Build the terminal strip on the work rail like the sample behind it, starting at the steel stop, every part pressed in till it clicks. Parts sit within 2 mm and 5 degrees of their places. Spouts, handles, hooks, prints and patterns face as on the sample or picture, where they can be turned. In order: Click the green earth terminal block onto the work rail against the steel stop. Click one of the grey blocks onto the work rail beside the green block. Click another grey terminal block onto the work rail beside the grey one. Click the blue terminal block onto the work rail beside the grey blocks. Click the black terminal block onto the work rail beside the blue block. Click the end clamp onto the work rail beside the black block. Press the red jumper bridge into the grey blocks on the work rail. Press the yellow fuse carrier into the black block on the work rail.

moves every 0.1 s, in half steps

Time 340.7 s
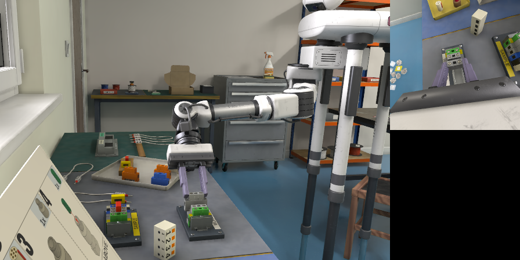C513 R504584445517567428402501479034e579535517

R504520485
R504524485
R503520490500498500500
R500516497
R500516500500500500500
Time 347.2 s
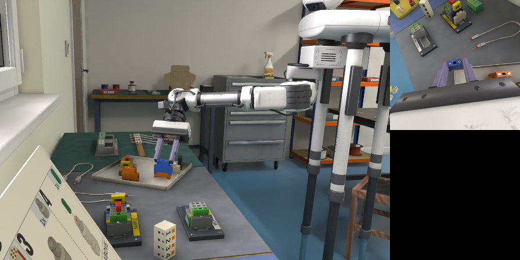C513 R481578492487566426402501518034e577530518

R550494402500470500500
R551500401500470500500
R552502402500470500500
R551502403500472500500
R545504410500474500500
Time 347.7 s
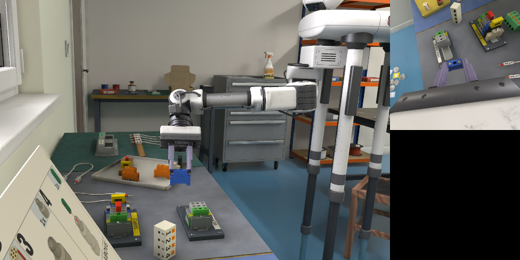C513 R495578467507566425400501492034e581530517

R540510419500478500500
R532518432498484501500
R523522443498490501500
R514522458500494500500
R509520471
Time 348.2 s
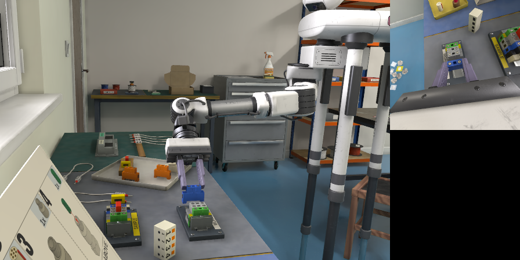C513 R502581451516566426402501479034e580533517

R504514485
R502506493
R500502497
hold
hold
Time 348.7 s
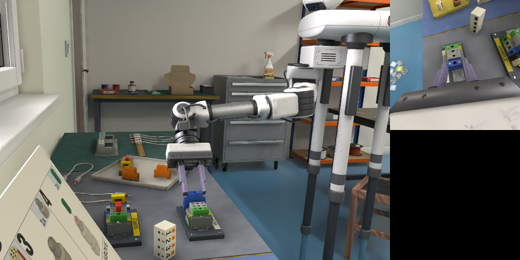C513 R503584448517566427402501479034e580534517

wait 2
R503508490
R505516484
R505522484500498500500
R503520490
R500518497
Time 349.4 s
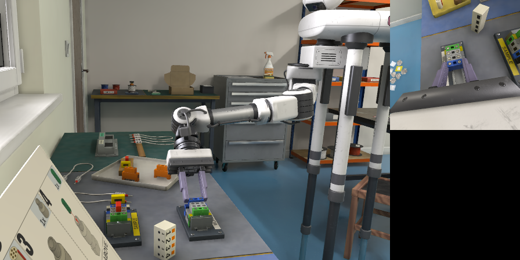C513 R504588446518566427403501478034e579536517

R500516500
R500520500
R499524498
R499526498
hold
